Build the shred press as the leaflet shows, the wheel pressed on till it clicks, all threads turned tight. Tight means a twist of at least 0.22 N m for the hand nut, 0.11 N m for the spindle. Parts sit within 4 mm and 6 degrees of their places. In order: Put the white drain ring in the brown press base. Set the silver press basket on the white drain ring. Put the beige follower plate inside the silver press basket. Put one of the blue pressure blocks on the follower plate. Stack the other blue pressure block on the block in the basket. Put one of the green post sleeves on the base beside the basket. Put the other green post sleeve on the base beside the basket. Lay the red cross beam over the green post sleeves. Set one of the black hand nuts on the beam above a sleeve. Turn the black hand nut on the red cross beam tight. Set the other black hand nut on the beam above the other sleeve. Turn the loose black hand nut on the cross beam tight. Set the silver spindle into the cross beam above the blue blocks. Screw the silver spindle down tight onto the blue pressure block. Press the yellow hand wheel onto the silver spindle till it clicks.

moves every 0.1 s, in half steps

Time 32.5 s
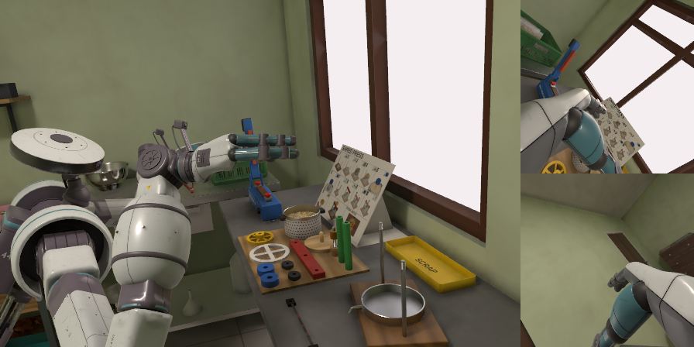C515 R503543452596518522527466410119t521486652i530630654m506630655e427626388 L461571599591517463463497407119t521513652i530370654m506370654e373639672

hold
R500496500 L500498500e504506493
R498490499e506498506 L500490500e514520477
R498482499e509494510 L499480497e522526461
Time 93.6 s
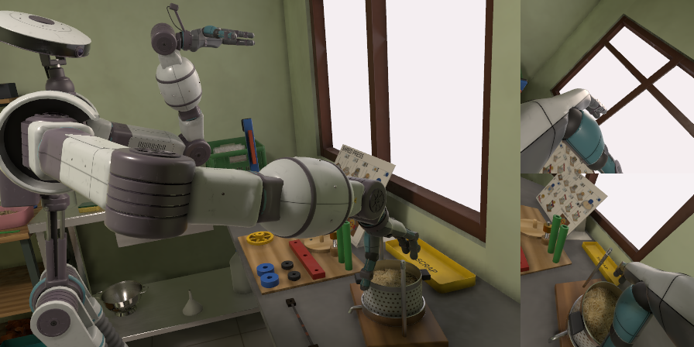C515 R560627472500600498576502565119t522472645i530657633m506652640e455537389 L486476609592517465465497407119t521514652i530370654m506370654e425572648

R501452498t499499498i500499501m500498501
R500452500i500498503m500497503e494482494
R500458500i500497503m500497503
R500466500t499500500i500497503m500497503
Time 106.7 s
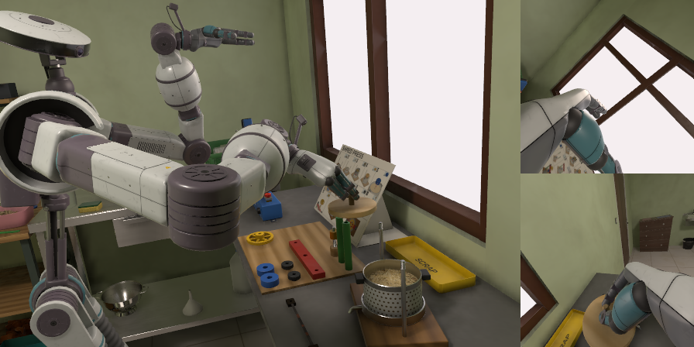C515 R547586497562575520530501405000t523543653i527570655m508556579e471551407 L486476609592517464464497407119t521514652i530370654m506370654e425571648

R544506403500508500500e456480443
R547512406501508498500e459482452
R544536420500508500500
R539554435500506500500
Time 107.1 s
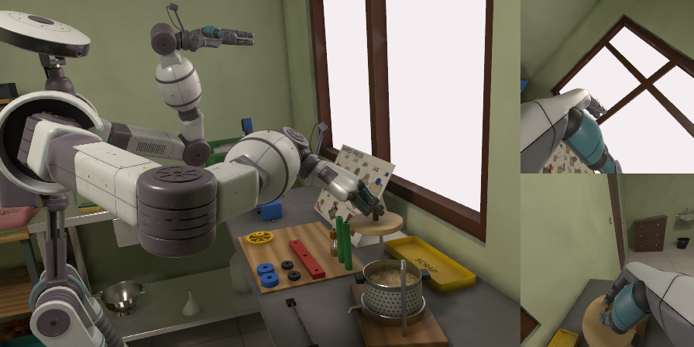C515 R557591478563575517524501403000t523543653i527570655m508556579e462548397 L486476609592517465464497407119t521514652i530370654m506370654e425572648

R531564453499504497500
R520566473499504497500
R510556489
R503538497
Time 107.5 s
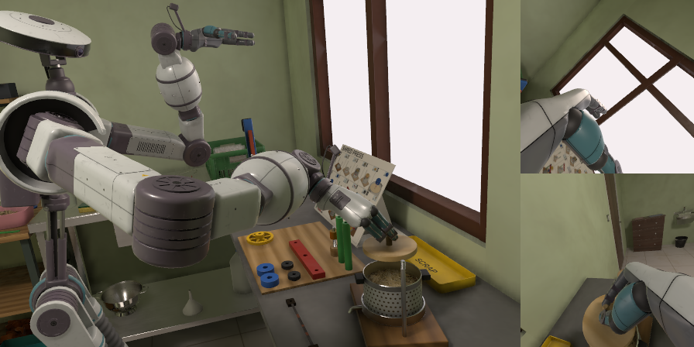C515 R561604472564575515522501403000t523543653i527570655m508556579e460551396 L487476609592517465465497407119t521514652i530370654m506370654e425572648

R498526499
R497520501e503500503
R500520500
R502518501t506521492
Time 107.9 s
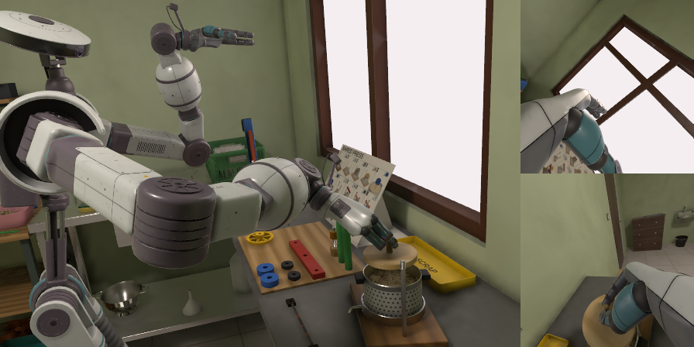C515 R561608472565575515522501403000t523543653i527570655m508556579e460552396 L486476609592517465465497407119t521514652i530370654m506370654e425571648

R500520500
R500518500
R500512500
hold
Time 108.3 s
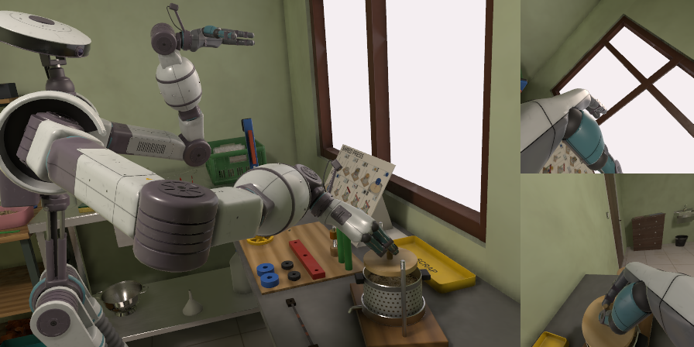C515 R561612472565575515522501403000t524543652i527570655m508556579e461553397 L486476609592517465465497407119t521514652i530370654m506370654e425571648

R498500499
hold
R500500500
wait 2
R503512499499500502500
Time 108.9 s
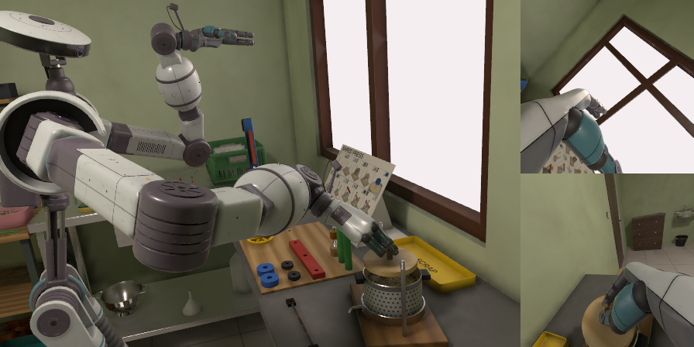C515 R561612472565575515522501403000t524543652i527570655m508556579e461553396 L486476609592517465465497407119t521514652i530370654m506370654e425571648

R505524497496500505500
R504528499
R502522501
R498522499
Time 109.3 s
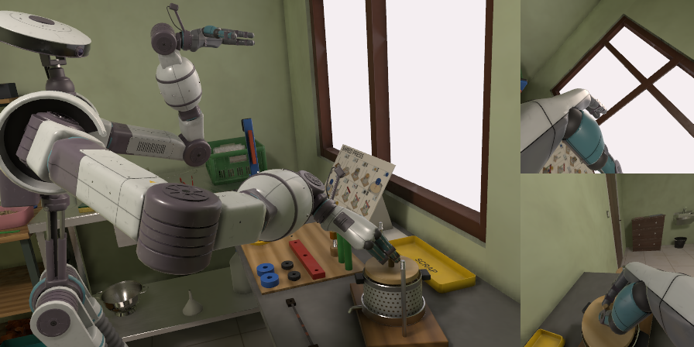C515 R562617472563577514522500403000t524543652i527570655m508556579e461555398 L487476609592517465465497407119t521514652i530370654m506370654e425571648

R497526497
R497530497
R499528497
R500518500
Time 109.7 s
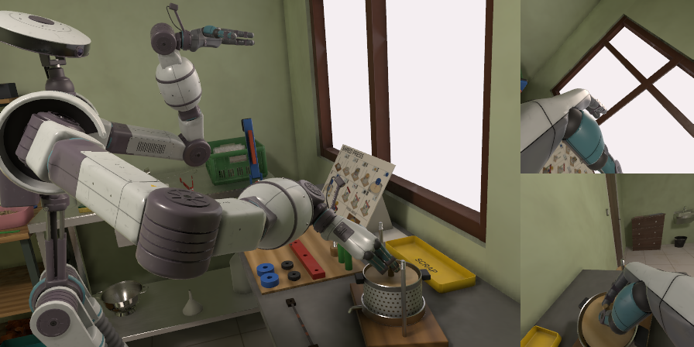C515 R561623471563576514522500403000t524543652i527570655m508556579e461558398 L486476609592517465465497407119t521514652i530370654m506370654e425571648

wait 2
R500504500
Rt504516495i501483493
Rt502505499i500494498
R500502500t500499500i500501500
hold
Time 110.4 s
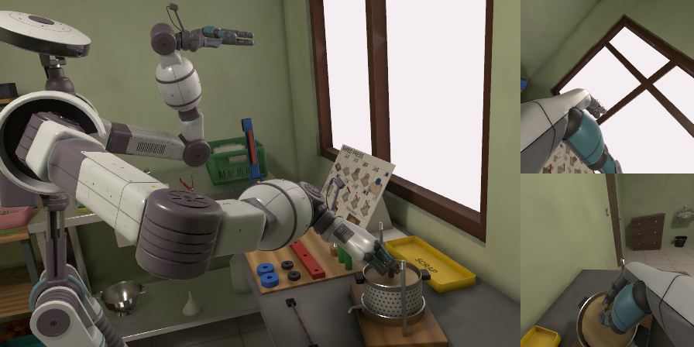C515 R561624471563576514522500403001t525542653i527571655m508556579e461558398 L486476609592517465465497407119t521514652i530370654m506370654e425572648

Ri500501500
Rt500499500
Rt500497500i500502500
Rt499492500i499509500m500499504
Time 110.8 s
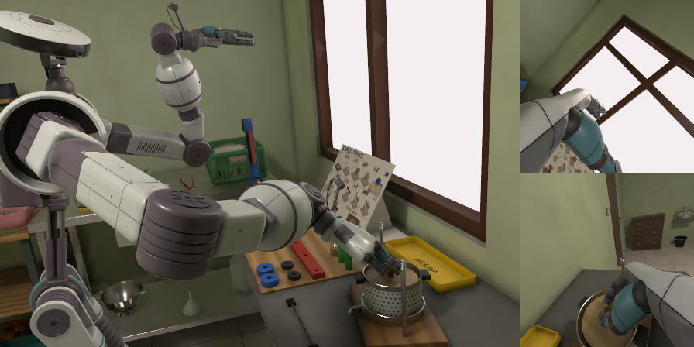C515 R561624471563576514522500403004t525540653i527573655m508556579e461558398 L486476609592517465465497407119t521514652i530370654m506370654e425571648

Rt498490500i497513499m500500507
Rt498493501i497510500m500500507
Rt498497500i497504500m500500508
R500496500i498501500m500499506
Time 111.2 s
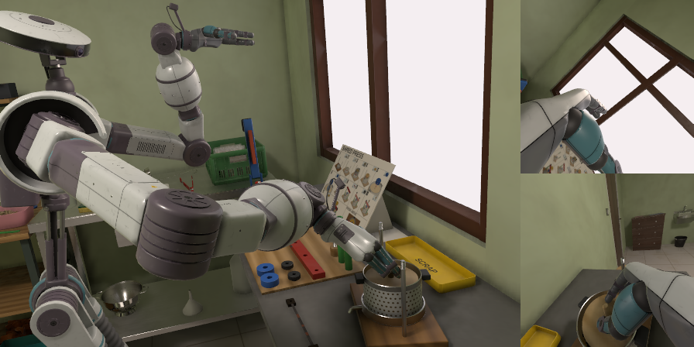C515 R561624471563576514522500403018t522531653i523585655m508555589e461558398 L486476609592517465465497407119t521514652i530370654m506370654e425571648

R496478499t499496500i499504500m500499505e499484496
R490460499t499492500i499508500e497478490
R483454501t500489500i499510500m500500502e494480487
R475464506t500489500i499511500e495488490
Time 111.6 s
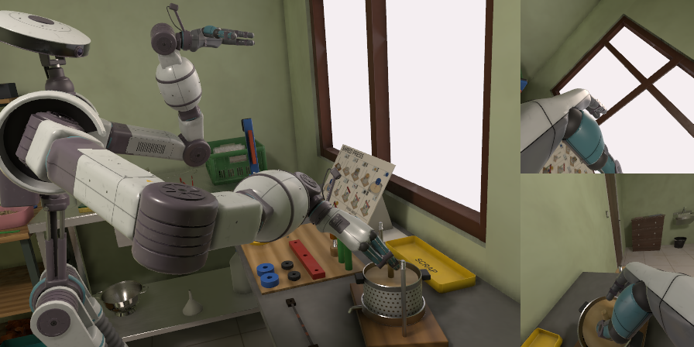C515 R558616471563576514522500403030t522523653i522593655m509554592e460554397 L486476609592517465465497407119t521514652i530370654m506370654e425572648

R461472523496496501500t500489500i499511500e499492496
R445488538490492503500t500492500
R429504554486488504500t500495500
R419508563483484501500
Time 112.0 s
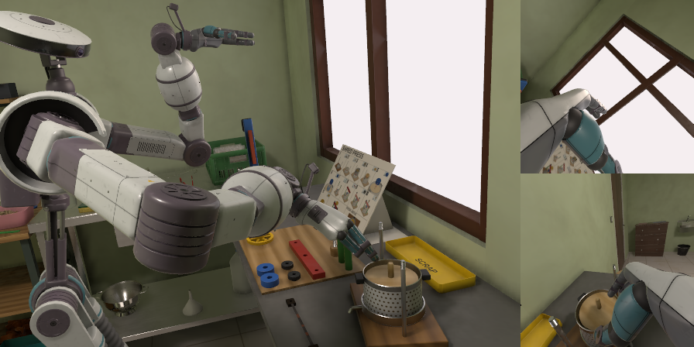C515 R545614480561578513529493405044t522514653i521602655m508554593e461555397 L486476609592517465465497407119t521514652i530370654m506370654e425572648

R414514566483482501500
R416518567483480501500e517522525
R420520568487478502500e517518525
R423522571490476503500e514522526
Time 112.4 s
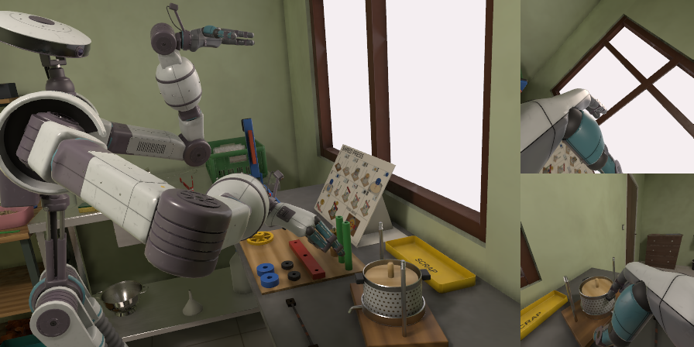C515 R527617494559580513544482412045t522513653i521603655m508554593e464559402 L486476609592516465465497407119t521514652i530370654m506370654e425571648

R431526574492474506500e516526529
R434532577491472508500e520528534
R436532577494472506500e519530536
R436530576496472507500e516528535
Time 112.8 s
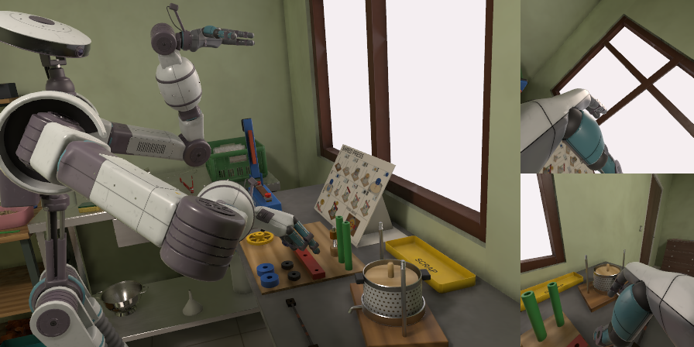C515 R512624511552583520561480424045t522513653i521603655m508554593e468565409 L486476609592517465465497407119t521514652i530370654m506370654e425572648

R433528568497472516500e514520528
R431522559499474523500e510512520
R431518553499476527500e509508518
R436514550499478527500e509506518
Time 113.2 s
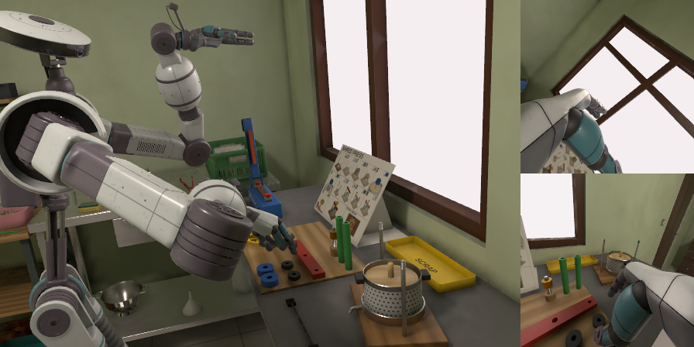C515 R497628524533590527577490437045t522513653i521603655m508554593e470569415 L486476609592516465465497407119t521514652i530370654m506370654e425571648

R440516545500480525500e510508520
R447514537499484521500e510510520
R458510530500490513500e509514522
R469508523e507514522
